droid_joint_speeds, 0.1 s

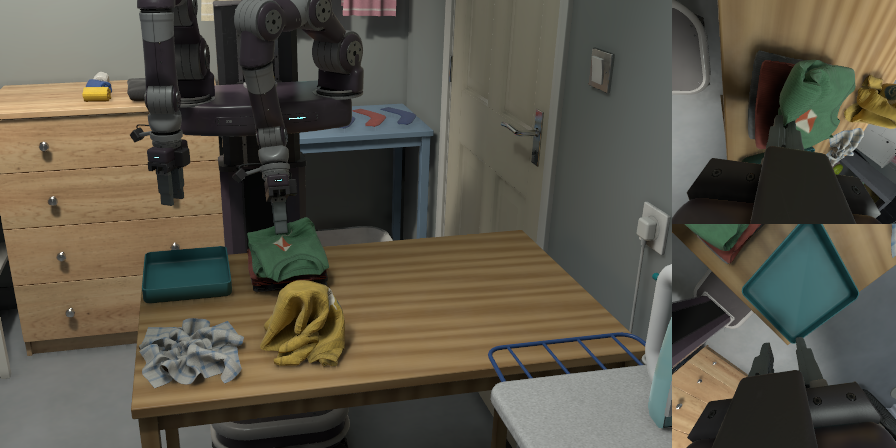R joints 11 31 11 132 1 5 -71, 328 -240 181, -1 0 -100, 86 -50 -1, 34. L joints -50 44 36 112 38 -38 105, 330 2 82, 48 1 -87, 87 1 48, 4. Torso joints 820. Base. Camera 2017 -158 792, -91 16 -38, 17 98 -1

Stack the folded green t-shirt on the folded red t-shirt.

[0.00, 0.00, 0.00, 0.00, 0.00, 0.00, 0.00, 0.64, 0.04, 0.05, 0.02, -0.06, -0.10, 0.09, 0.07, 1.00, 0.000, 0.000, 0.000, 0.00]
